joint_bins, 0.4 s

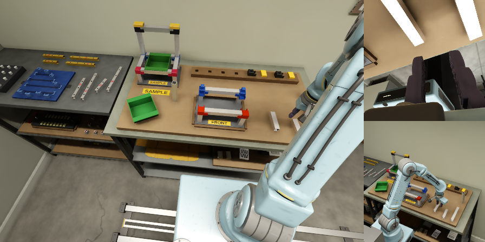R joints 16 25 -18 119 5 48 -44, 426 -205 125, 0 8 -100, -26 -96 -7, 28. Torso joints 534. Base. Camera 10 192 658, 54 6 -84, 10 -99 0

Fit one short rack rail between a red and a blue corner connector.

152 147 141 122 124 102 80 100 128 128 128 128
